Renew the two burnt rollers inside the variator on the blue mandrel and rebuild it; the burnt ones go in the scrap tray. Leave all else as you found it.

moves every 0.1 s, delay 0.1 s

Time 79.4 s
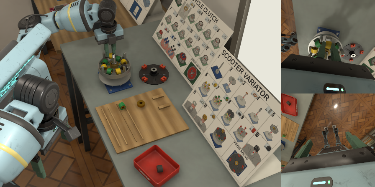C545 R445693388500600500466500406110e410661324 L463754566500600500592500540018e389717560

L500509500
L500508500
L500504500
L500501500
hold
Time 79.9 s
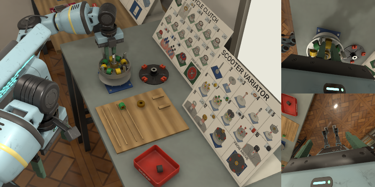C545 R445693388500600500466500406110e410661324 L463757566500600500592500540018e388718560

hold
L500500500500500500510
L500500500500500500504
L500497500
L500491500
L500482499
L501474499e506494501
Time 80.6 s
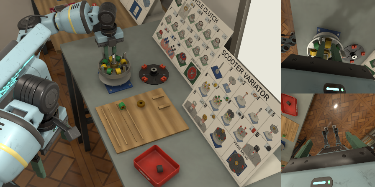C545 R445693388500600500466500406110e410661324 L463756566500600500592500540022e389717560

L503472497500503500500e510491501
L507476493500509500500
L511482489501514500500
L514487486500516500500
L516492484500517500500
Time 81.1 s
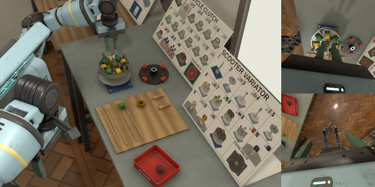C545 R445693388500600500466500406110e410661323 L466743563500600500596500528022e394715561

L517495483500517500500
L516501483500517500500
L515507484500517500500
L513511486500516500500e512504499
L510514490500514500500e509506499
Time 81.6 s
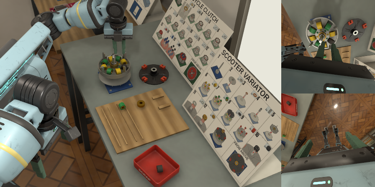C545 R445693388500600500466500406110e410661323 L475742555500600500600500496022e404714561

L507512494500515500500
L503506497500519500500
L500501499500528500500
L500500500500538500500
L500500501500544500500
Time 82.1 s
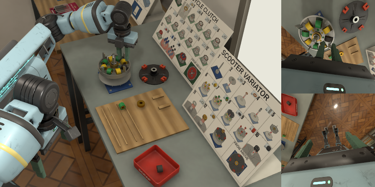C545 R445693388500600500466500406110e410661324 L478746551500600500592500460022e406716560

L500500500500546500500e498499500
L500500500500546500500
L500500500500547500500
L500500500500547500500e498500500
L500500500501547500500
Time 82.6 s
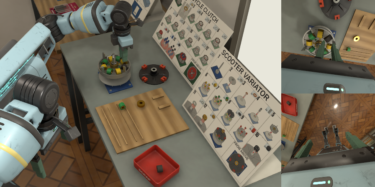C545 R445693388500600500466500406110e410661324 L478746551500600500530500405022e406716560

L500500500501541500500
L500500500500531500500
L500500500500520500500
L500500500500509500500
hold
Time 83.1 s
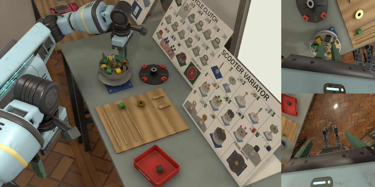C545 R445693388500600500466500406110e410661323 L478746552500600500465500406022e406716560

hold
L500511501500499500500
L500522502500498500500e493499500
L500522502e493498501
L500516501
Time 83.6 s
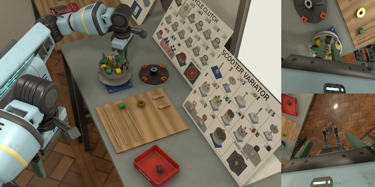C545 R445693388500600500466500406110e410661324 L478751552500600500464500407022e405716560

L500512500
L500510500
L500505500
hold
L500500500
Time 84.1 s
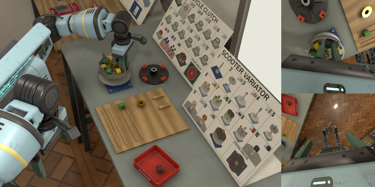C545 R445693388500600500466500406110e410661324 L478757552500600500465500407022e403716561

L500500500500500500478
hold
hold
hold
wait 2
L500495500
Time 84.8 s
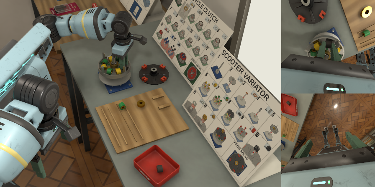C545 R445693388500600500466500406110e410661324 L478757552500600500465500406018e403716560

L500489500
L500481500
L500474499
L502466492500499500500
L504464483
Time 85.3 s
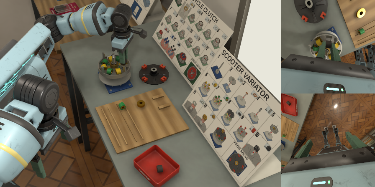C545 R445693388500600500466500406110e410661324 L478750552500600500465500407018e405716560

L507478469
L510496456
L511507451499499500500
L512510450499499500500
L512510450
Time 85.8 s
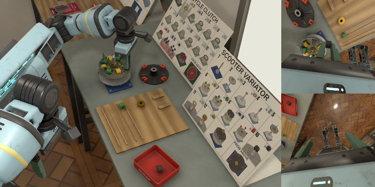C545 R445693388500600500466500406110e410661324 L483742531500600500466500406018e416715559

L511510450500499500500
L511510451
L512510451499499500500
L512510450
L511510450
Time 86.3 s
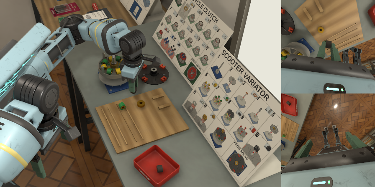C545 R445693388500600500466500406110e410661324 L491747504500600500468500405018e432711553

L511509450500499500500
L512509451
Re500500500 L512510451e533487472
L512510450e532484469
L512508451499499499500e530489468
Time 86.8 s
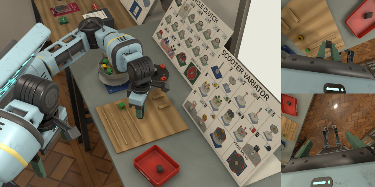C545 R445693388500600500466500406110e410661324 L498753477500600500469500405018e452706540

L511509451
L511510452500499500500
L511509454
L508507463
L505505476
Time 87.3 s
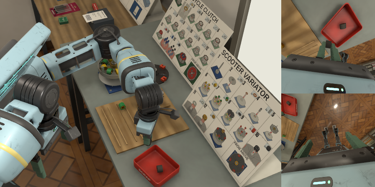C545 R445693388500600500466500406110e410661324 L504758451500600500470500405018e468702521

L503502488
hold
hold
hold
hold
L507509496e504507495
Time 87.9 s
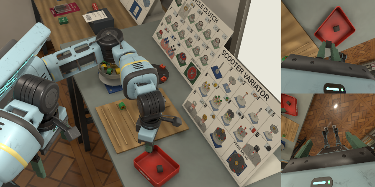C545 R445693388500600500466500406110e410661324 L505759447500600500470500405018e471701515

L513520492500499500500e507510488
L511530492e506507489
L507532495e504504492
L502527499
L500518500
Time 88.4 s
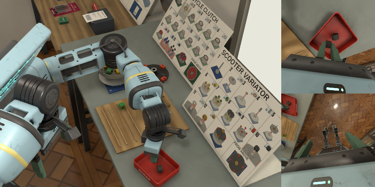C545 R445693388500600500466500406110e410661324 L510771444500600500471500404018e474704510

L500508500
L500503500
hold
hold
hold
L500499500500500500510
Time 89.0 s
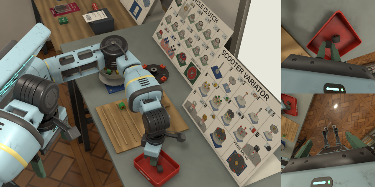C545 R445693388500600500466500406110e410661324 L510775444500600500471500404018e474706510

L500499500500500500508
L500500500
hold
L500498500
L500492500
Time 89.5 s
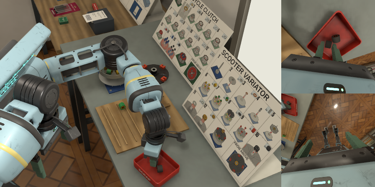C545 R445693388500600500466500406110e410661324 L510775444500600500471500404026e474706510

L500484500
L499477501
L495475511500497500500
L488478527500492500500
L481485541500488500500
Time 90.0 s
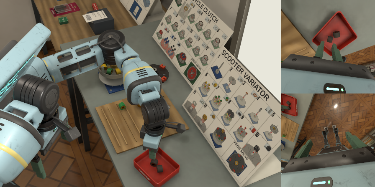C545 R445693388500600500466500406110e410661324 L508764447500600500474500403026e472702512

L478492548500486500500e473504545
L477496550500485501506e470510544
L477498550500485501500
L477498549500485500500
L477498549500485500500
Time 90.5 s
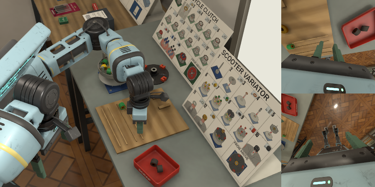C545 R445693388500600500466500406110e410661323 L495761473500600500501500400032e457704536

L477498549500485501500
L477498550501485501500
L477498550501486500500
L478498549500486500500
L481498541500487500500
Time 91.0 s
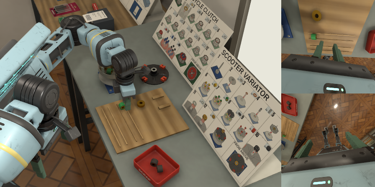C545 R445693388500600500466500406110e410661323 L483760497500600500526500403032e432713553

L486498531501491500500
L492499519501495501500
L497500507500498501500
hold
L500500500
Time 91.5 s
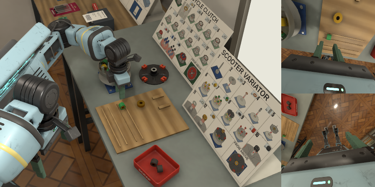C545 R445693388500600500466500406110e410661323 L476759511500600500540500408032e418720558

hold
L501506500
L502516500e498498501
L503525500e498496501
L503529500501499500500e500498500
L503526499
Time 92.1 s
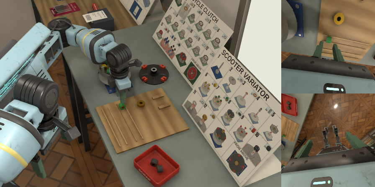C545 R445693388500600500466500406110e410661324 L477767511500600500540500408032e417719558

L502519499
L500511500
hold
L500501500
L500500500
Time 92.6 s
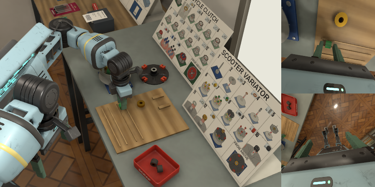C545 R445693388500600500466500406110e410661324 L478774511500600501541501409032e418719558

hold
L500500500500500500468
hold
hold
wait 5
L500492501
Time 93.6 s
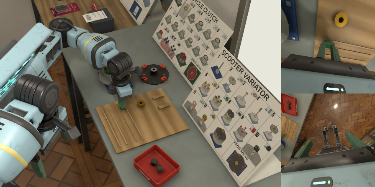C545 R445693388500600500466500406110e410661324 L478774511500600501541501409018e418719558

L500482502500502500500
L500474509500507500500
L500468517500513500500
L501468525500517500500
L501470531500518500500
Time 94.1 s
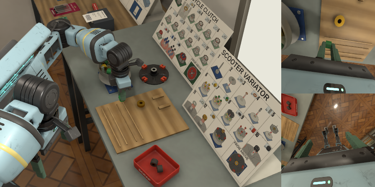C545 R445693388500600500466500406110e410661324 L478766514500600501534500406018e416720559

L501472532500518500500
L501472532501519500500
L501473533501519500500e496499501
L501476534500519500500e497494501
L501484537500519501500e494493502
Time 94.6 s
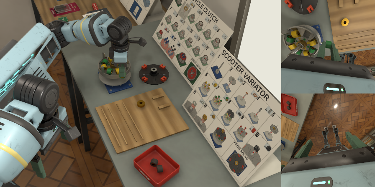C545 R445693388500600500466500406110e410661324 L478748532501600500496500400018e412722559

L501492539501518500500e490491503
L501496534501515500500
L501498526501512500500
L501500514501507499500
hold
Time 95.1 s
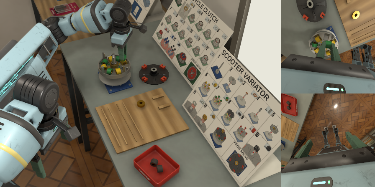C545 R445693388500600500466500406110e410661324 L478743550500600500468500405018e409719560

L500500500500500500500
hold
hold
L500511500
L501521499500499500500
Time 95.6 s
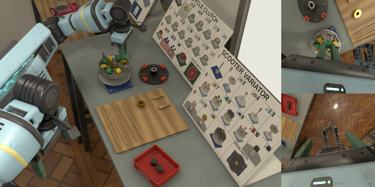C545 R445693388500600500466500406110e410661324 L478743552500600500465500406018e408719560

L500521499
L500516500
L500513500
L500510500
L500509500
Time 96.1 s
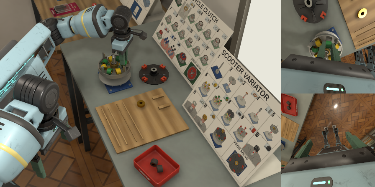C545 R445693388500600500466500406110e410661324 L478752552500600500465500406018e405720560

L500508500
L500508500
L500508500
L500505500
hold
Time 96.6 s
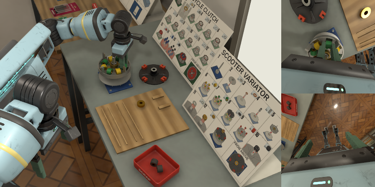C545 R445693388500600500466500406110e410661324 L478757552500600500466500406018e404721560

hold
L500500500500500500510
L500500500500500500504
L500499500
L500495499
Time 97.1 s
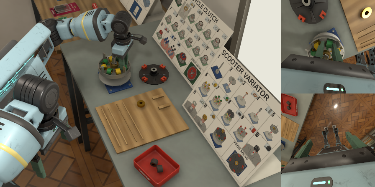C545 R445693388500600500466500406110e410661324 L478757552501600500465500406026e404721560

L500488500
L500480500e505495500
L500474500e507492500
L500475500e509496499
L500480500e509498499
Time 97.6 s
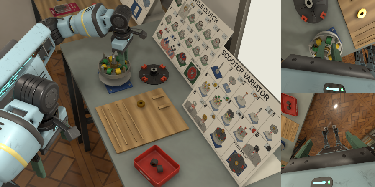C545 R445693388500600500466500406110e410661324 L478749552501600500465500406022e406719560

L500488500e506499499
Le502499500
hold
hold
L508503503500503500500
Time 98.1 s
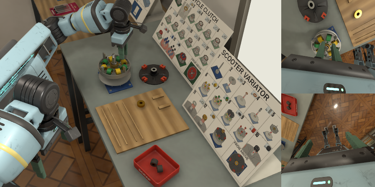C545 R445693388500600500466500406110e410661323 L478744552500600500465500406022e408719560

L518506507500506500500
L529510511500509500500
L537514515500512500524
L539520516501514500500
L538524515501515500500
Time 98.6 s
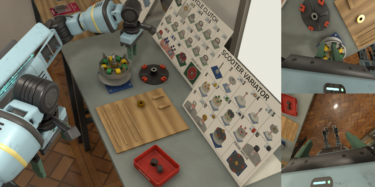C545 R445693388500600500466500406110e410661324 L489748557500600499454499411029e417716559

L535525514500514500500
L533524514500513499500
L526520511501511499500
L518513507501507499500
L509506504
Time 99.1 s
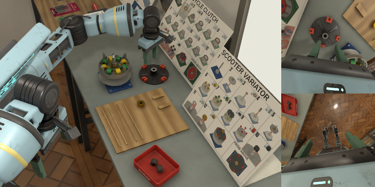C545 R445693388500600500466500406110e410661324 L507760565500600500433499426046e432713553

L502502502500501500500
hold
hold
L501512499
L502525498500501499500
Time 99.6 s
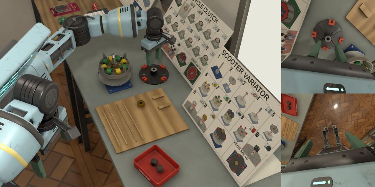C545 R445693388500600500466500406110e410661324 L509762566500600500431500428046e434712552

L502531498
L501530500
L501524500
L500516500
L500508500
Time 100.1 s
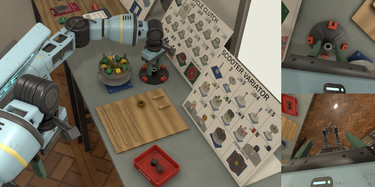C545 R445693388500600500466500406110e410661324 L510776565500600500430500428046e435714552

hold
hold
hold
L500500500500500500460
L500500500500500500460
L500500500500500500460
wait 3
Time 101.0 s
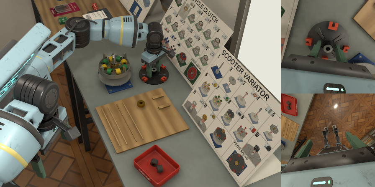C545 R445693388500600500466500406110e410661324 L510778565500600500430500428046e435714552

L500500500500500500463
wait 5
L500497500
L500494500
L500487500
L499480499
